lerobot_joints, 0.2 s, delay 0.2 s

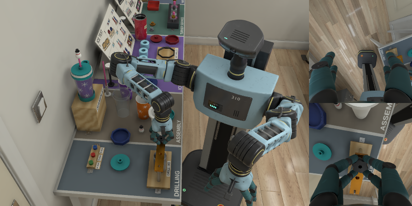R joints 113 64 -99 135 -75 91 126, 339 -193 149, 1 0 -100, -56 83 -1, 8, tips 20 -12 129, 19 13 130, -19 12 129, -19 -13 130. L joints 124 2 -111 21 -60 115 -71, 569 154 366, 0 0 -100, 0 -100 0, 112, tips 19 66 131, 19 -66 131, -19 -66 131, -19 66 131. Torso joints 615. Base. Camera 1066 170 1192, -62 -34 -71, -48 88 0
{"right_j1.pos": 113.1, "right_j2.pos": 63.6, "right_j3.pos": -99.1, "right_j4.pos": 134.8, "right_j5.pos": -75.2, "right_j6.pos": 91.1, "right_j7.pos": 126.5, "right_grip.pos": 7, "right_thumb_x.pos": 20.3, "right_thumb_y.pos": -12.0, "right_thumb_z.pos": 128.8, "right_index_x.pos": 18.6, "right_index_y.pos": 12.5, "right_index_z.pos": 129.9, "right_middle_x.pos": -18.6, "right_middle_y.pos": 12.0, "right_middle_z.pos": 129.1, "right_ring_x.pos": -18.6, "right_ring_y.pos": -13.3, "right_ring_z.pos": 130.2, "left_j1.pos": 123.8, "left_j2.pos": 2.3, "left_j3.pos": -110.9, "left_j4.pos": 21.1, "left_j5.pos": -59.8, "left_j6.pos": 114.8, "left_j7.pos": -70.8, "left_grip.pos": 100, "left_thumb_x.pos": 18.6, "left_thumb_y.pos": 66.1, "left_thumb_z.pos": 131.0, "left_index_x.pos": 18.6, "left_index_y.pos": -66.1, "left_index_z.pos": 131.0, "left_middle_x.pos": -18.6, "left_middle_y.pos": -66.1, "left_middle_z.pos": 131.0, "left_ring_x.pos": -18.6, "left_ring_y.pos": 66.1, "left_ring_z.pos": 131.0, "t1.pos": 614.7, "forward.pos": 0.0, "left.pos": 0.0, "turn_left.pos": 0.0}

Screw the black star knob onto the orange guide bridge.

{"right_j1.pos": 113.2, "right_j2.pos": 63.5, "right_j3.pos": -99.4, "right_j4.pos": 134.4, "right_j5.pos": -74.8, "right_j6.pos": 90.9, "right_j7.pos": 165.6, "right_grip.pos": 0, "right_thumb_x.pos": 18.7, "right_thumb_y.pos": -4.4, "right_thumb_z.pos": 125.8, "right_index_x.pos": 18.6, "right_index_y.pos": -3.3, "right_index_z.pos": 122.2, "right_middle_x.pos": -18.6, "right_middle_y.pos": -2.0, "right_middle_z.pos": 123.2, "right_ring_x.pos": -18.6, "right_ring_y.pos": 3.1, "right_ring_z.pos": 122.2, "left_j1.pos": 123.8, "left_j2.pos": 2.3, "left_j3.pos": -110.9, "left_j4.pos": 21.0, "left_j5.pos": -59.8, "left_j6.pos": 114.8, "left_j7.pos": -70.8, "left_grip.pos": 100, "left_thumb_x.pos": 18.6, "left_thumb_y.pos": 66.1, "left_thumb_z.pos": 131.0, "left_index_x.pos": 18.6, "left_index_y.pos": -66.1, "left_index_z.pos": 131.0, "left_middle_x.pos": -18.6, "left_middle_y.pos": -66.1, "left_middle_z.pos": 131.0, "left_ring_x.pos": -18.6, "left_ring_y.pos": 66.1, "left_ring_z.pos": 131.0, "t1.pos": 614.7, "forward.pos": 0.2, "left.pos": 0.0, "turn_left.pos": 0.0}
